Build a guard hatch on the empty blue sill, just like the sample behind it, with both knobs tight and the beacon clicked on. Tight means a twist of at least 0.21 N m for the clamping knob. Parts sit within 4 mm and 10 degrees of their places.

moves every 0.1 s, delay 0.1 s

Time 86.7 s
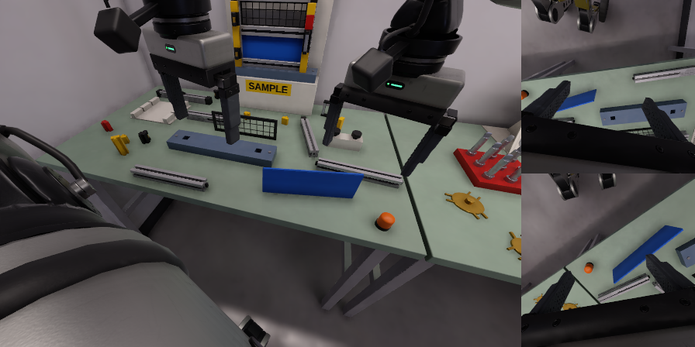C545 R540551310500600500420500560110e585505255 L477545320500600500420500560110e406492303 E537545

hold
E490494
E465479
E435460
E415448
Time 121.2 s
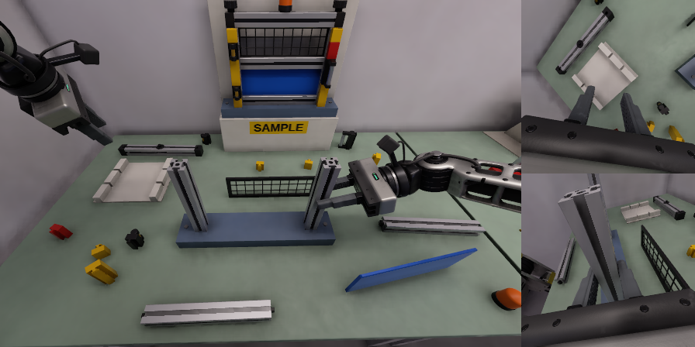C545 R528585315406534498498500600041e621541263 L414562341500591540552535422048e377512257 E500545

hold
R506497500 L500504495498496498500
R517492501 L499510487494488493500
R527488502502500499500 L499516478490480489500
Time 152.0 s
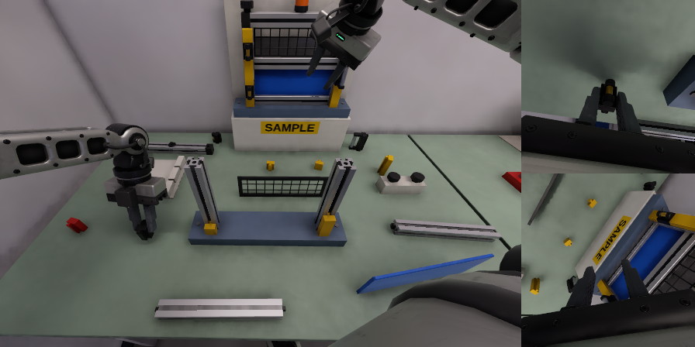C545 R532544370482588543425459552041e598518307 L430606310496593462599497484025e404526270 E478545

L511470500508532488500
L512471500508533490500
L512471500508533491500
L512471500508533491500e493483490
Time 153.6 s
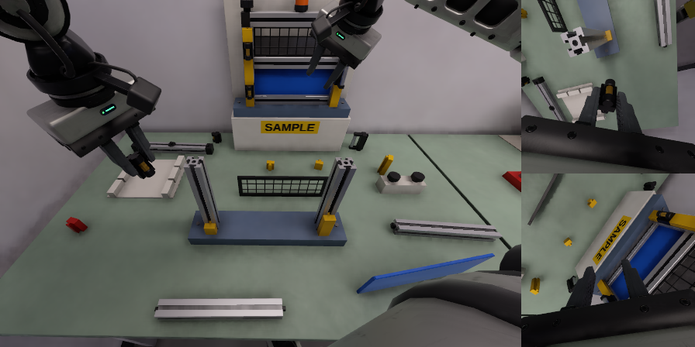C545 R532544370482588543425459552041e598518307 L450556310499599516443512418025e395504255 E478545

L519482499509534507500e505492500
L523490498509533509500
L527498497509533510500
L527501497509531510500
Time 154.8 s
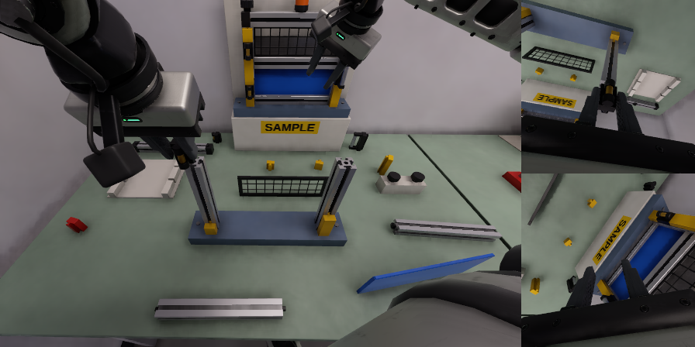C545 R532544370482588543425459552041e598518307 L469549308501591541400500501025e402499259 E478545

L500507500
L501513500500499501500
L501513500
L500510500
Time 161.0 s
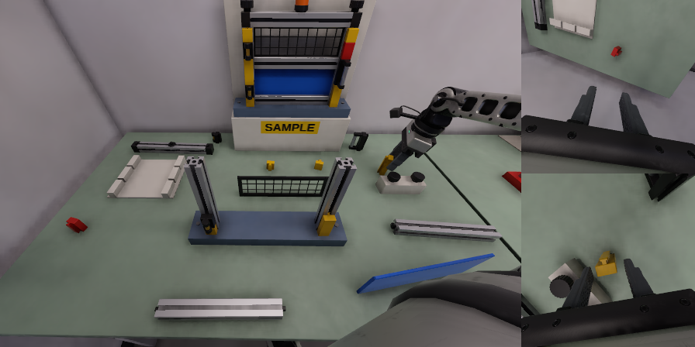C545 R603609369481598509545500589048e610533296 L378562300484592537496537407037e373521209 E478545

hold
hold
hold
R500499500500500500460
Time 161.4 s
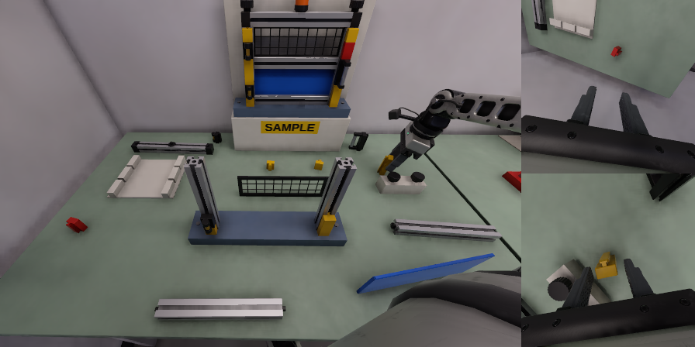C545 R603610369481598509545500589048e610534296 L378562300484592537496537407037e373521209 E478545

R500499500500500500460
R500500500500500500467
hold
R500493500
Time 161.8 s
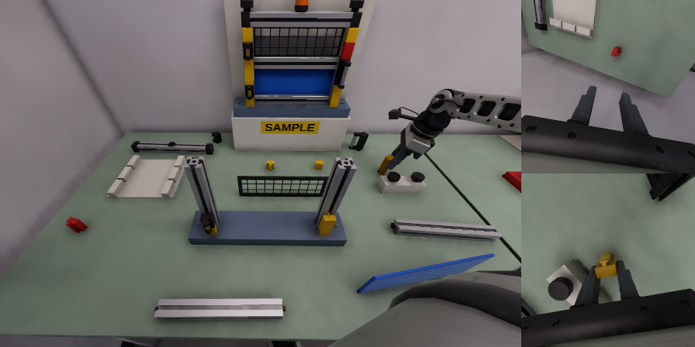C545 R603610369481598509545500589025e610534296 L378562300484592537496537407037e373521209 E478545

R498480500
R489469495500503500500
R473465488499507500500
R461465483499510499500
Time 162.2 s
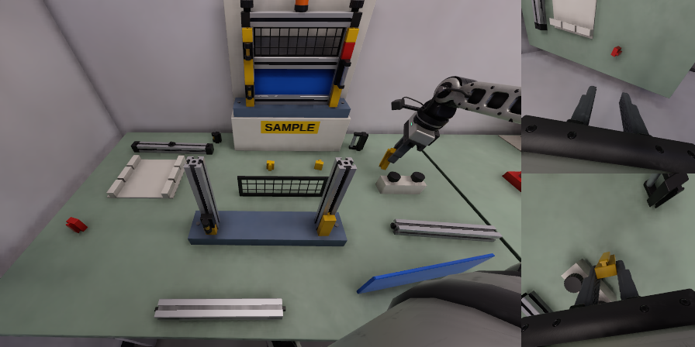C545 R599600367482598509548500588025e612532293 L378562300484592537496537407037e373521209 E478545

R456465481499511499500
R456466480499512500500
R456466480499512500500
R455466480499511500500
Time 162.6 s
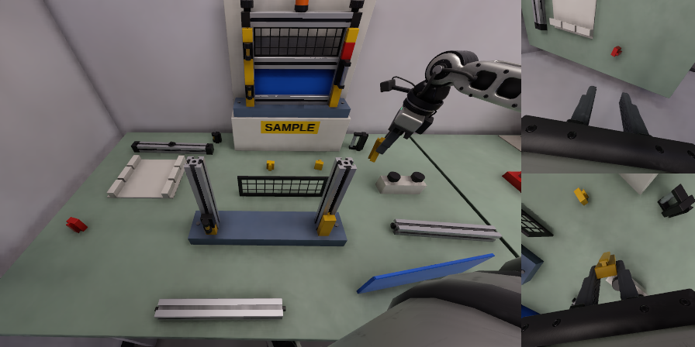C545 R578583358485598512563500577025e616531286 L378562300484592537496537407037e373521209 E478545

R455466480499511500500
R454466480499512500500
R454466480499512500500
R455466480499511500500
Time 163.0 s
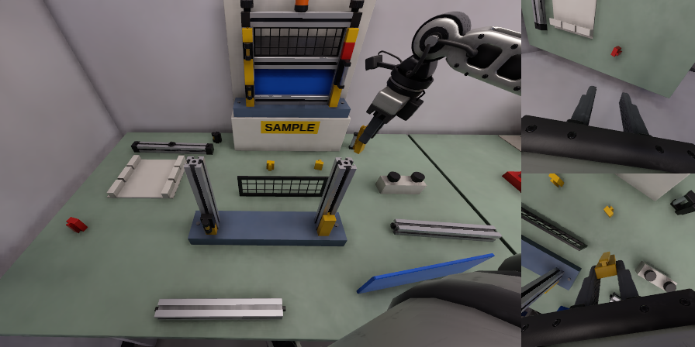C545 R561570350488598514574500567025e615529288 L378562300484592537496537407037e373521209 E478545

R455467480499511500500e485485521
R455466480500512500500
R455465480500512500500
R455468480499511500500
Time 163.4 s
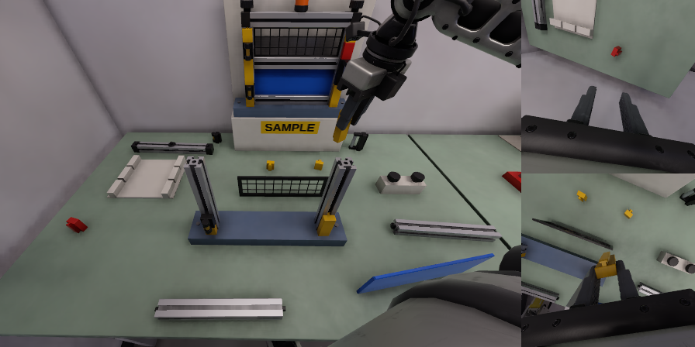C545 R540554340491598516586500551025e606522301 L378562300484592537496537407037e373521209 E478545

R454470480499512500500
R451475479500512501500e464473524
R448482477501512501500
R447489476501512500500
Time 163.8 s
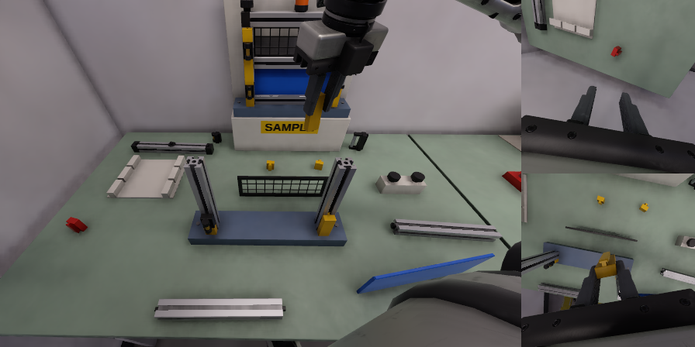C545 R519543331494598517594499535025e590510311 L378562300484592537496537407037e373521209 E478545

R447496476500512501500
R446501476500512501500
R446503476501512501500e446479510
R446503476501512501500
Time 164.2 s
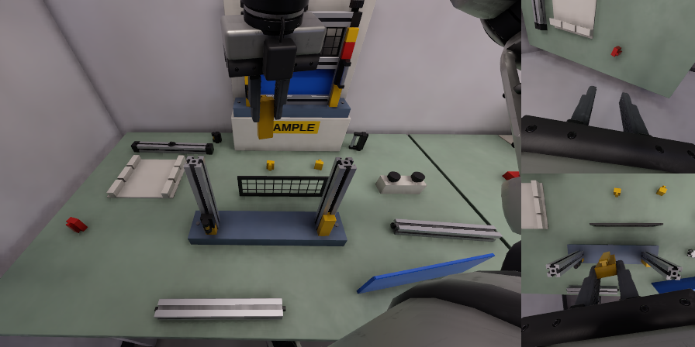C545 R495542320497598519598499518025e567501318 L378562300484592537496537407037e373521209 E478545

R446502476501511501500
R449503477501510501500
R456503480501509501500
R469502486500507501500
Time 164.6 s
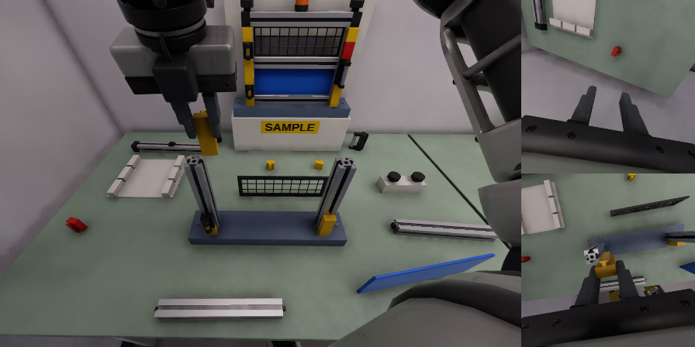C545 R476543312500598520600499504025e549496318 L378562300484592537496537407037e373521209 E478545

R484500493500504501500
R494500498
hold
R500500500
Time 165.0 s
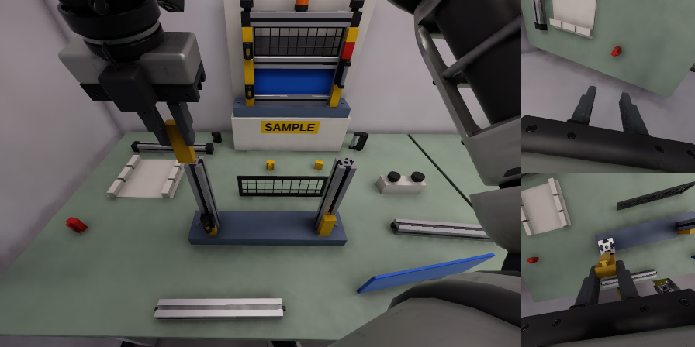C545 R469544309500598521600500499025e539495316 L378562300484592537496537407037e373521209 E478545

hold
hold
R501506499
R500513499500500499500
R500513500
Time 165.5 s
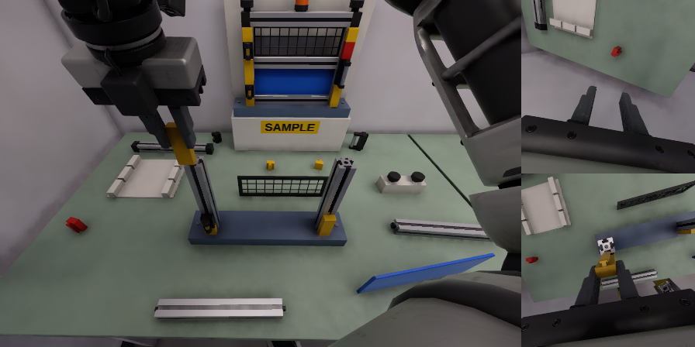C545 R469546308500598521600500499025e538496317 L378562300484592537496537407037e373521209 E478545

R500510500
R500508500
R500507500
R500504500
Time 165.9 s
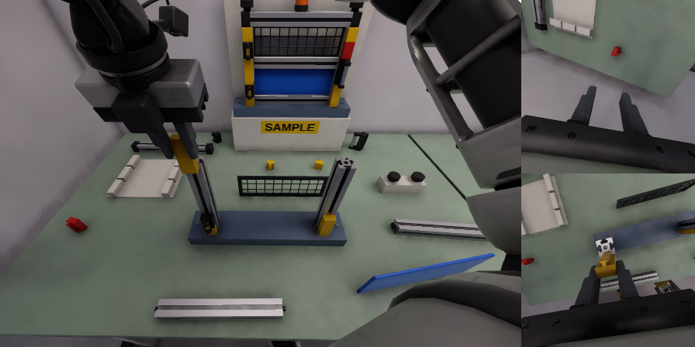C545 R469550308501598521600500499025e538497318 L378562300484592537496537407037e373521209 E478545

hold
hold
R500515500
R500530500
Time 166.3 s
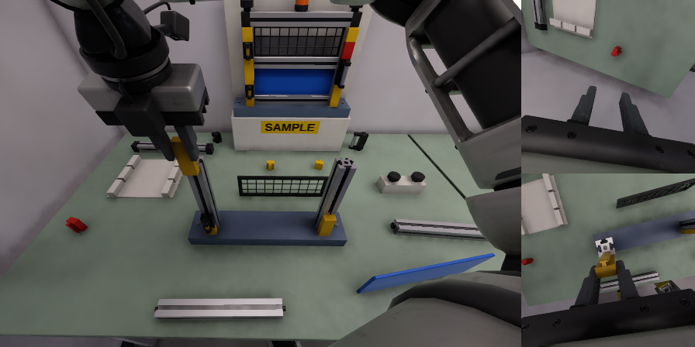C545 R469551308500598521600500499025e538498318 L378562300484592537496537407037e373521209 E478545

R500538500
R500539500
R500540500
R500539500e495515505
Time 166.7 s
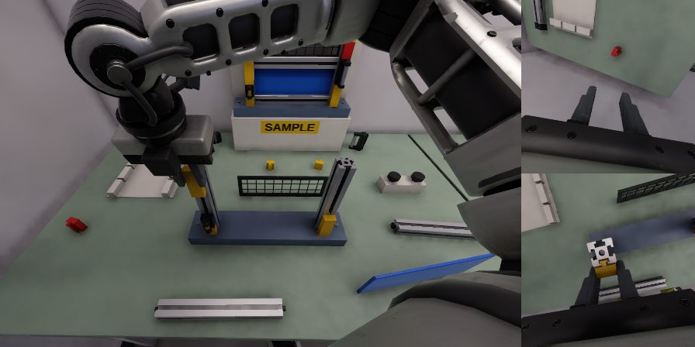C545 R469570308501598521600499499025e536506321 L378562300484592537496537407037e373521209 E478545

R500535499
R500529499
R500521500
R500514500
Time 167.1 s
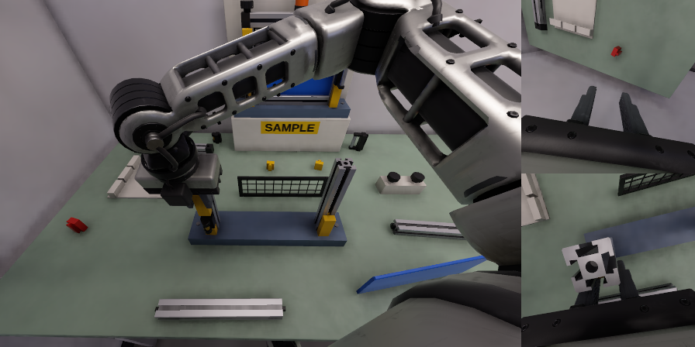C545 R469583308501598521600499499025e534512323 L378562300484592537496537407037e373521209 E478545

R500507500
hold
hold
R501501500500499500512 L500500500500500500515
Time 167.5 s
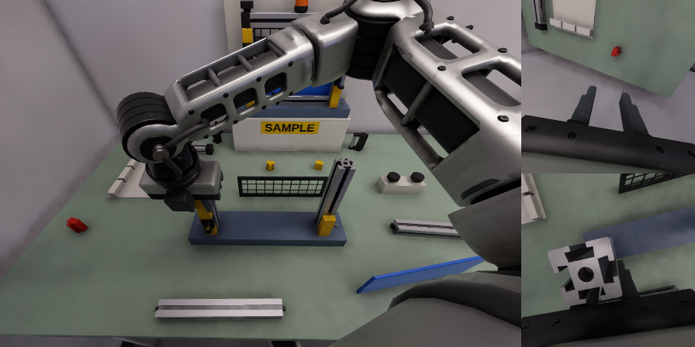C545 R469585308500598521600500499025e534513323 L378562300484592537496537407037e373521209 E478545

hold
hold
hold
R500498499 L503501500
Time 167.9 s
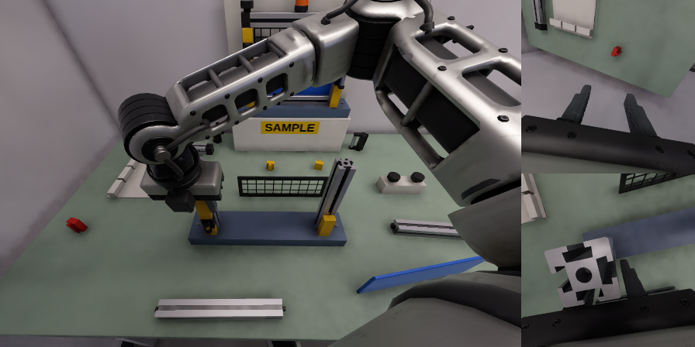C545 R469585308500598521600500500037e534513323 L378562300484592537496537407052e373521209 E478545

R500488494500501500500 L516506496499500499500
R499475488500502500500 L531512491497500498500
R499461489501505501500 L543516487495500498500
R500451493502508503500 L551518485494499498500
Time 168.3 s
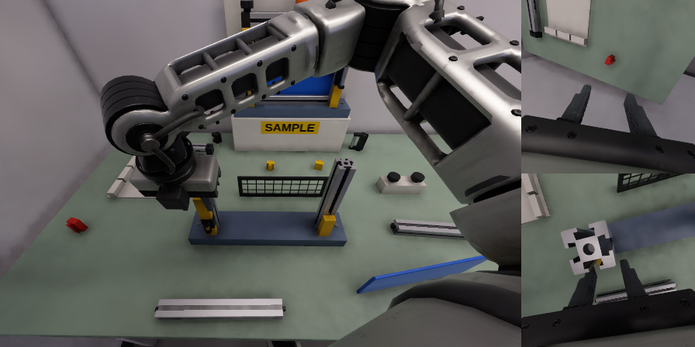C545 R469578305500598521600500498037e534510322 L387565297486593534497534406052e373521210 E478545

R500445498502511505500 L554519484494499497500
R501443502503513506500 L554519484494500497500e502494519
R507445509503515506500e519472489 L553520484494500497500
R516451517503516507500 L554519484494500497500
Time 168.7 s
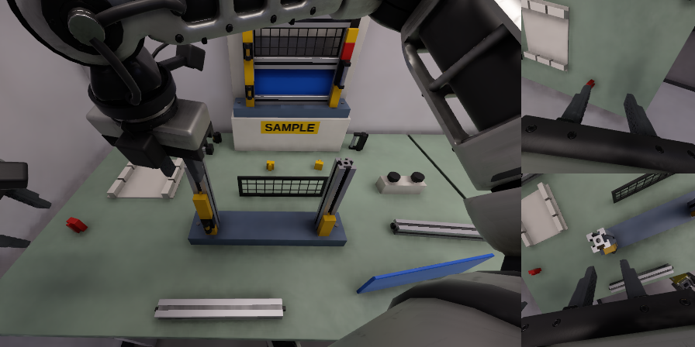C545 R471551306497597526597509478037e540496317 L413574290489596525499525403052e374519219 E478545

R526465528503516508500 L554519484493500497500
R535481537503515507500 L554519484493500497500
R540493542502514507500 L554520484494500497500
R541498542502513507500 L554519485494500497500
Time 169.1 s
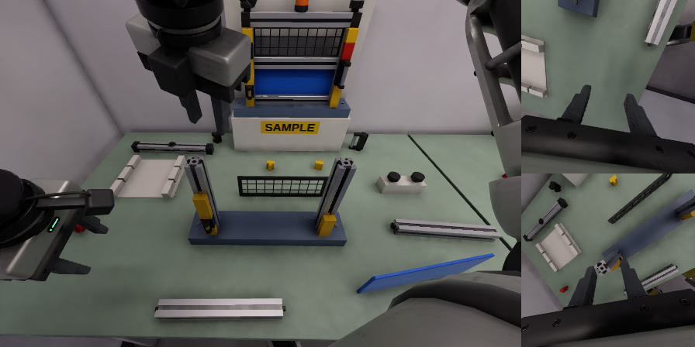C545 R484540320492595531588522457037e559495317 L436583283493599516500516401052e379518237 E478545

R541500542502513507500 L554519485494500497500e526502550
R540501543502513506500 L554519484494500497500e532504550
R540501543502513507500 L554519484494499497500
R541500542502512507500 L552518485494499497500
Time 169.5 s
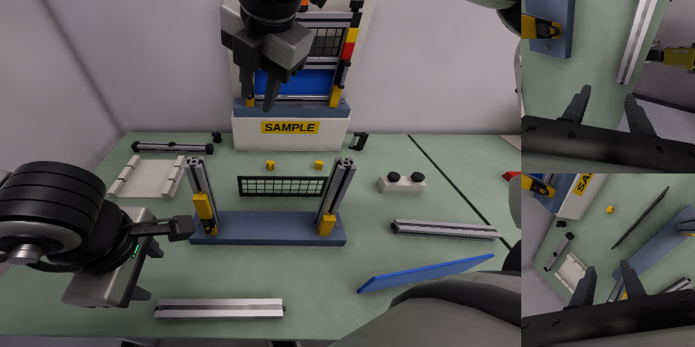C545 R502540339488593535575532442037e579503315 L460591276497600507501507400052e392520259 E478545

R542501542502512507500 L547516486495500497500
R541503542502513507500e531515487 L539513488496500497500
R540504542502513508500 L524508493
R539505541501512508500 L510504497499500499500
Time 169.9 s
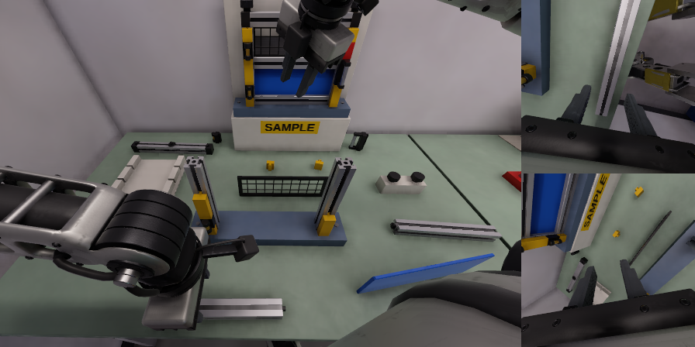C545 R519542357485590540558541430037e593511309 L476597271500600501501501400052e406526271 E478545

R535506536501510507500
R529505530501509505500
R518503519501506503500 L500500500
R508501508
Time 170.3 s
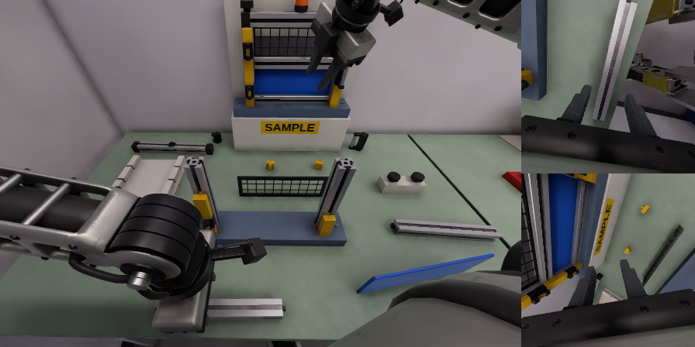C545 R532544370482589543546546424037e598515307 L477597271500600500501500400052e406527272 E478545

R502500502
hold
R500500500500500501500
hold
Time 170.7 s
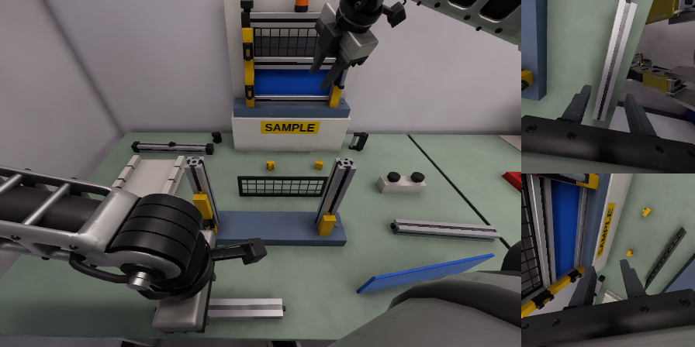C545 R533544370482589543545546424037e598516307 L477597271500600500501500400052e406527272 E478545

hold
L500514500
L500528500
L500534499
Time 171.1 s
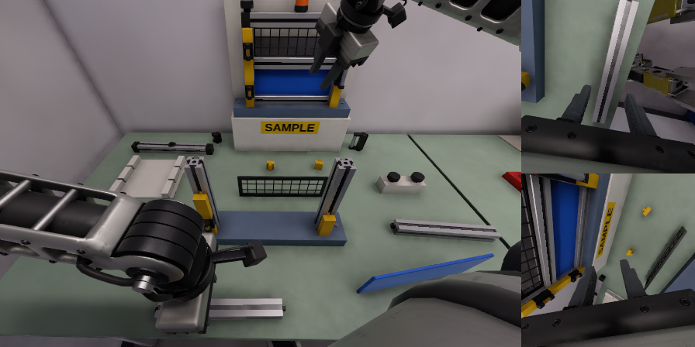C545 R533544370482588543545546424037e599516306 L477603271500600500501500400052e407530272 E478545

L500533500
L500530500
L500525500
L500517500
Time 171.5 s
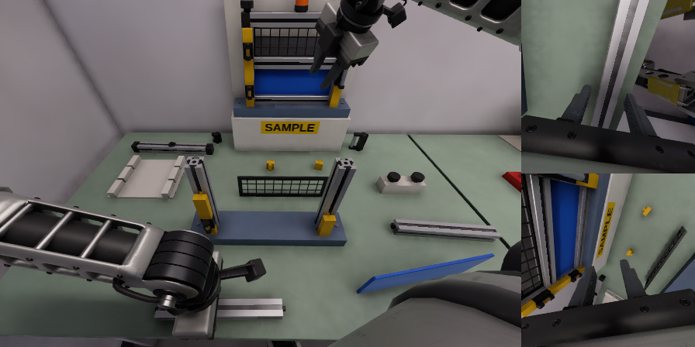C545 R533544370482588543545546424037e599516306 L477616271500600500501500400052e408539273 E478545

L500508500
L500503500
hold
hold
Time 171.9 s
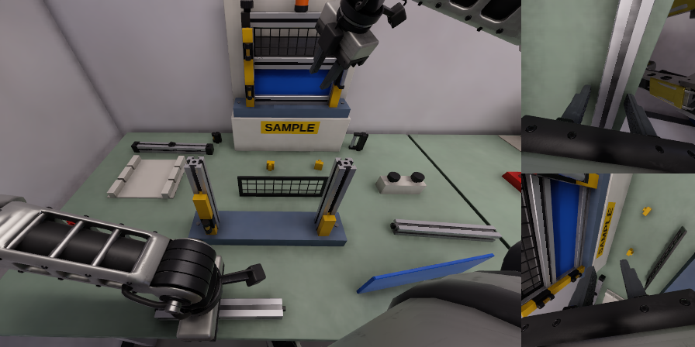C545 R533544370482588543545546424037e599516306 L477619271500600500501500400052e408540272 E478545

hold
L500499500500500500460
L500499500500500500460
L500500500500500500460
L500500500500500500471
hold
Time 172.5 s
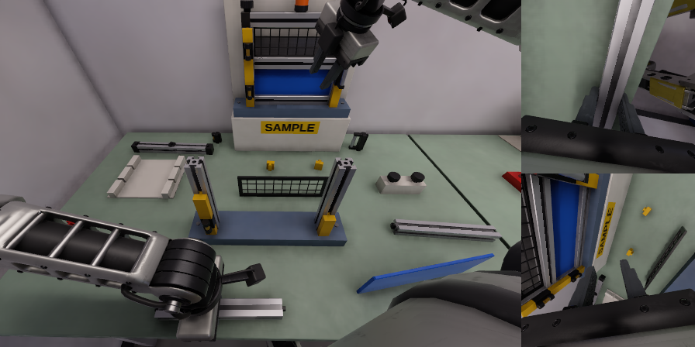C545 R533544370482588543545546424037e599516306 L477618271500600500501500400030e408540272 E478545

hold
L500493500
L500481501
L503466506e500475502
L507454513
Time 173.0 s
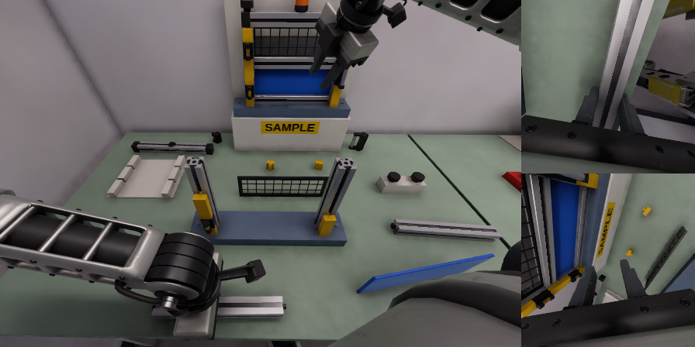C545 R533544370482588543545546424037e599516306 L477611272500600500501500400030e408535273 E478545

L511448518
L512448521
L512448522500501500500
L512447523
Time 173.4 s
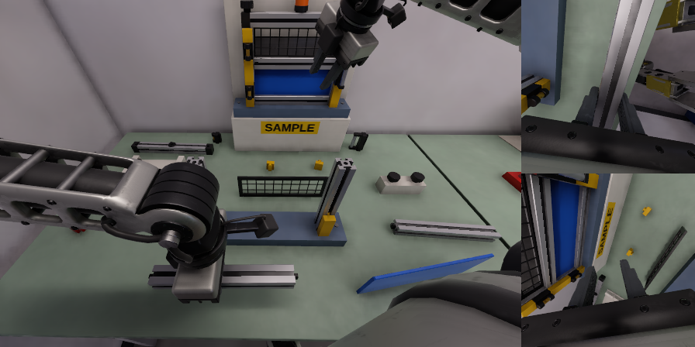C545 R533544370482588543545546424037e599516306 L481592279500600500501500400030e410525274 E478545

L512447523
L512448523
L513449524
L515451526
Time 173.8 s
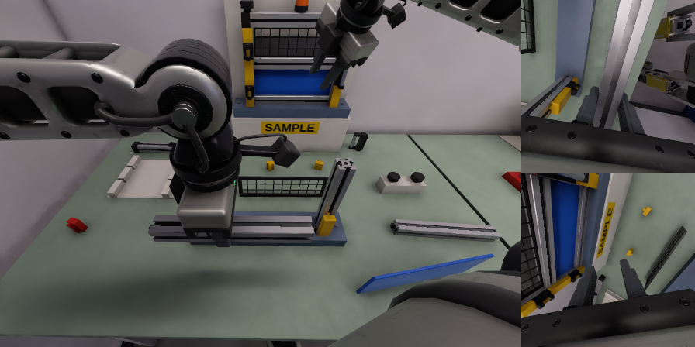C545 R533544370482589543545546424037e599516306 L486569289500600500500500400030e415514274 E478545

L518458532
L521469540500501500500
L522481543
L521493541
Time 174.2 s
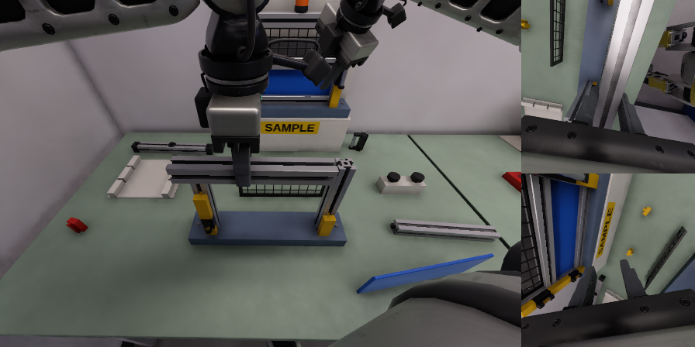C545 R533544370482589543545546424037e599516306 L496552306499600499499499400030e430506278 E478545

L516500531
L508502516
L502501506501500499500
hold
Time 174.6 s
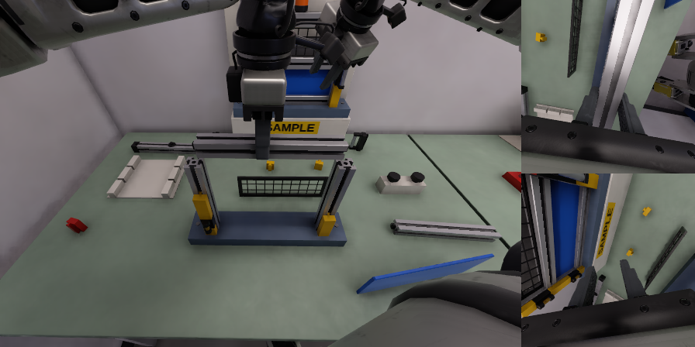C545 R533544370482588543545546424037e599516306 L500553315500600500499500400030e438507280 E478545

hold
R500500500
hold
L500502500500500502500
L500506500500500506500
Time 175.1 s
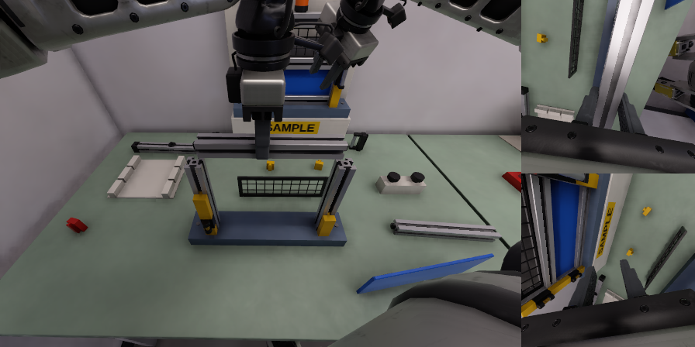C545 R532544370482588543545546424037e599516306 L500553315500600500499500400030e438507280 E478545

L500509500501500507500
L500510500
L501509499
L501506500
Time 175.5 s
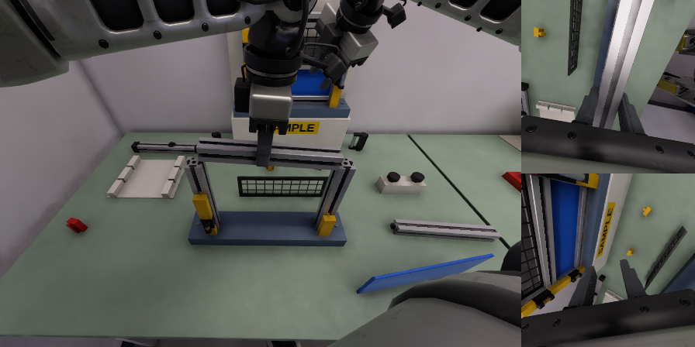C545 R532544370482589543545546424037e599516306 L500558315493600501499501400030e441508280 E478545

L502505500500500499500
L502506500500500498500
L500507500500500497500
L499507500499500496500
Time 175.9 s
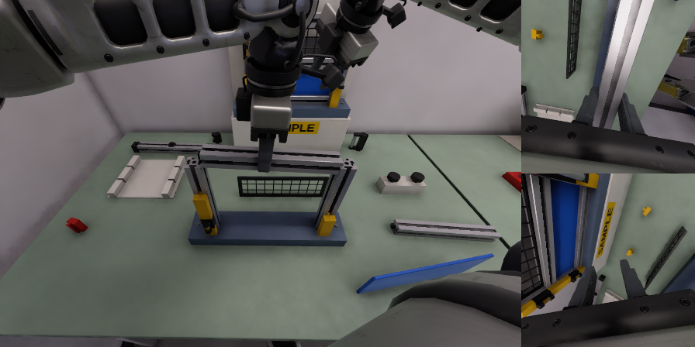C545 R532544370482589543545546424037e599516306 L500561315495600501499501400030e440510281 E478545

L499506499499500496500
L500505499500500497500
L500503500
L500501500500500500500
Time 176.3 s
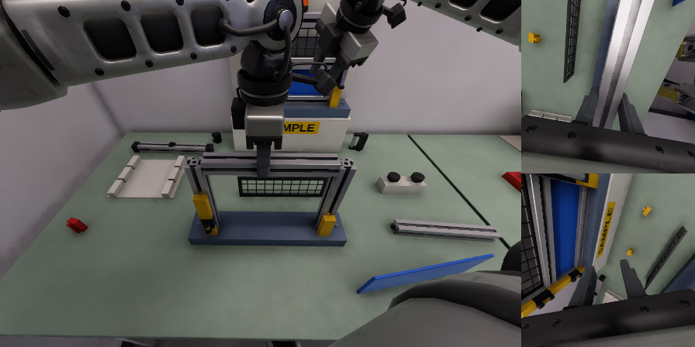C545 R532544370482588543545546424037e599516306 L500563315500600500499500400030e437512281 E478545

hold
L500499500
hold
L500507500
L500520500
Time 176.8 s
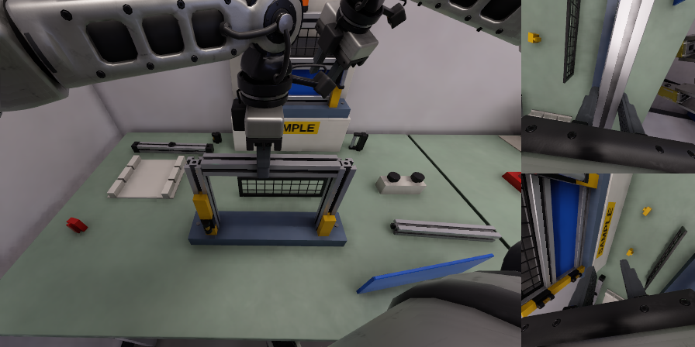C545 R532544370482588543545546424037e599516306 L500565315500600500499500400030e437513281 E478545

L500532500
L500537500
L500539500
L500539499
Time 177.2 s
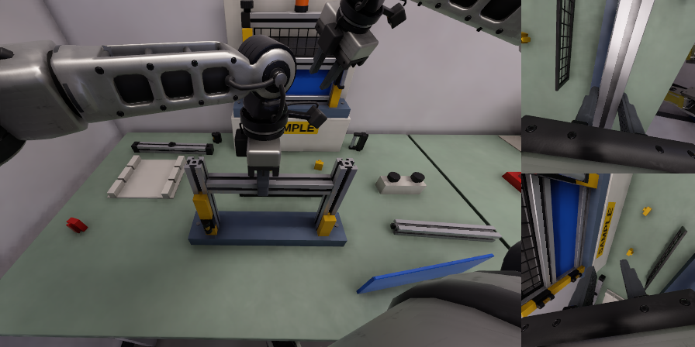C545 R532544370482589543545546424037e599516306 L500580315500600500499500400030e436521282 E478545

L500539499
L500539500
L500538500
L500538500
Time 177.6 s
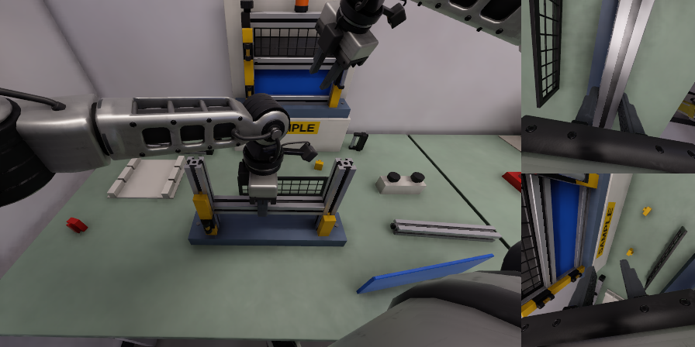C545 R532544370482589543545546424037e599516306 L500598315499600500499500400030e437530283 E478545

L500532500
L500523500
L500515500
L500510500
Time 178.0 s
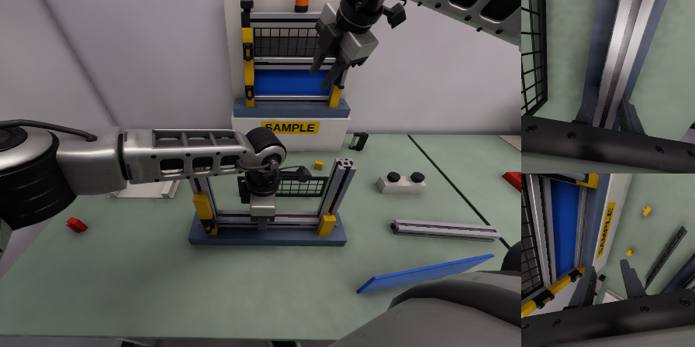C545 R532544370482589543545546424037e599516306 L500609315500600500499500400030e438536283 E478545

L500506500
L500502500
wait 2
R500500500500500500517 L500503500500500500511
hold
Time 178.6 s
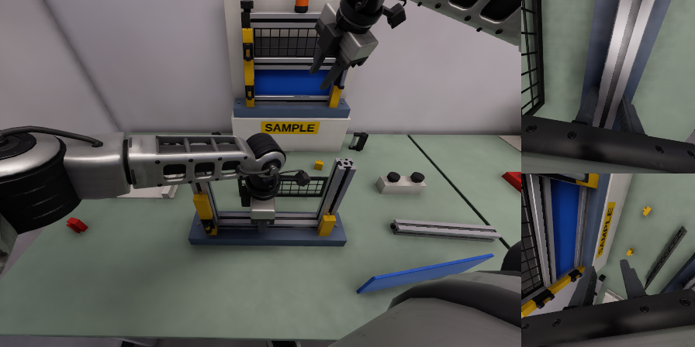C545 R532544370482588543545546424037e599516306 L500611315500600500499500400030e438537283 E478545

hold
hold
R508494504499502500500 L500492500
R521485511498505500500 L500478500
